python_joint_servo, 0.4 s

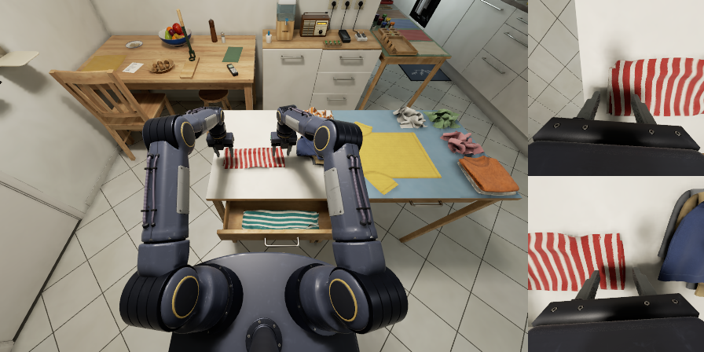R joints -9 75 -2 46 -18 64 12, 652 -82 864, 0 4 -100, 10 -99 -4, 59. L joints -4 69 -11 52 -8 60 3, 645 185 862, -1 -4 -100, -3 -100 4, 57. Torso joints 570. Base. Head 0 56. Camera 46 0 1572, 56 0 -83, 0 -100 0
right.servo_j([-0.165, 1.304, -0.027, 0.796, -0.314, 1.109, 0.204])
right.gripper.move(0.059)
left.servo_j([-0.072, 1.203, -0.193, 0.905, -0.148, 1.050, 0.045])
left.gripper.move(0.057)
torso.move(0.570)
base.move(0.000, 0.000, 0.000)
head.move(-0.001, 0.979)

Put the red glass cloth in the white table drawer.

right.servo_j([-0.160, 1.328, -0.037, 0.790, -0.302, 1.089, 0.257])
left.servo_j([-0.068, 1.227, -0.205, 0.903, -0.135, 1.025, 0.102])
